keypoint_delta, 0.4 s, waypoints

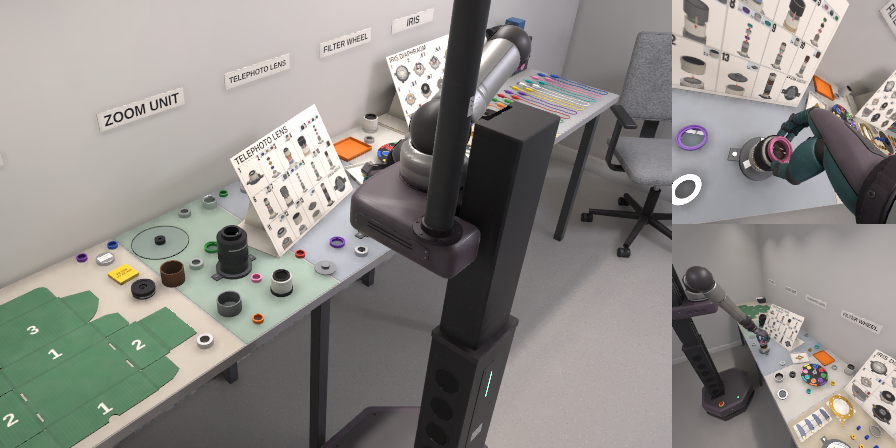R 140 958 1502, -1 100 0, -45 0 89, 37, tips 14 21 124, 24 73 125, 6 74 125, -10 43 56, -22 42 51. Base. Camera 1056, 2 57 82, 100 -3 0

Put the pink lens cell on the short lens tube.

R500502500493501513507501487t502514498i499493499m500493498r500500500l500500500 B500500500
